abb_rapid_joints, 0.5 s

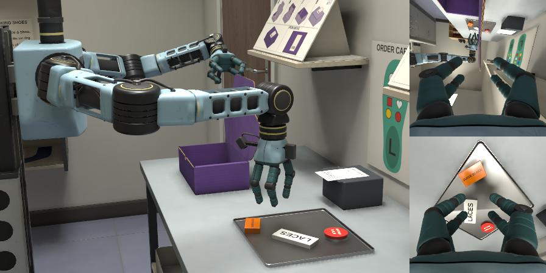R joints 78 64 -79 81 -95 88 154, 528 -412 891, 0 0 -100, 74 68 0, 40, tips 19 -28 131, 19 28 131, -19 28 131, -19 -28 131. L joints 71 40 -50 64 -49 84 26, 585 136 1088, -4 -94 -34, 99 0 -11, 52, tips 19 34 131, 19 -34 131, -19 -34 131, -19 34 131. Torso joints 661. Base. Camera 120 -1535 1326, 22 95 -24, 97 -23 -3
T_ROB_R: MoveAbsJ [78.2,64.0,-79.4,80.7,-95.1,88.3,153.8], vmax, fine, tool0;
T_ROB_R: g_MoveTo 39.9;
T_ROB_R: Set_thumb [18.6,-28.2,131.2];
T_ROB_R: Set_index [18.6,27.9,131.1];
T_ROB_R: Set_middle [-18.6,27.6,131.0];
T_ROB_R: Set_ring [-18.6,-27.7,131.0];
T_ROB_L: MoveAbsJ [70.7,40.0,-49.8,64.3,-49.0,84.2,26.1], vmax, fine, tool0;
T_ROB_L: g_MoveTo 51.6;
T_ROB_L: Set_thumb [18.6,34.1,130.6];
T_ROB_L: Set_index [18.6,-33.7,131.0];
T_ROB_L: Set_middle [-18.6,-33.9,131.0];
T_ROB_L: Set_ring [-18.6,33.9,131.3];
Set_torso [660.7];
Set_base [0.0,0.0,0.0];

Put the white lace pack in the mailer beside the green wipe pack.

T_ROB_R: MoveAbsJ [77.6,59.7,-79.2,63.8,-95.6,86.7,146.5], vmax, fine, tool0;
T_ROB_R: g_MoveTo 53.1;
T_ROB_R: Set_thumb [18.6,-34.6,131.2];
T_ROB_R: Set_index [18.6,35.2,131.1];
T_ROB_R: Set_middle [-18.6,34.9,131.0];
T_ROB_R: Set_ring [-18.6,-35.0,131.0];
T_ROB_L: MoveAbsJ [70.7,40.0,-49.8,64.2,-49.0,84.3,26.1], vmax, fine, tool0;
T_ROB_L: g_MoveTo 52.1;
T_ROB_L: Set_thumb [18.6,34.3,130.7];
T_ROB_L: Set_index [18.6,-34.0,131.0];
T_ROB_L: Set_middle [-18.6,-34.5,130.6];
T_ROB_L: Set_ring [-18.6,34.2,131.3];
